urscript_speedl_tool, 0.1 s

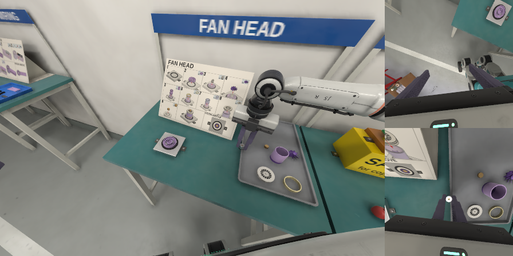R 203 417 319, 0 100 0, 87 0 -50, 19. L -391 187 87, 0 100 0, 99 0 17, 128. Base. Head -10 45. Camera 1272, 0 71 71, 100 0 0

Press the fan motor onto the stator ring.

speedl(in_tool([-0.094, -0.229, -0.020, 0.00, 0.00, 0.00]), a=5) # right
rq_move(255) # right
speedl(in_tool([0.000, 0.000, 0.000, 0.00, 0.00, 0.00]), a=5) # left
rq_move(0) # left
set_base([0.000, 0.000, 0.00])
set_head([0.00, 0.00])
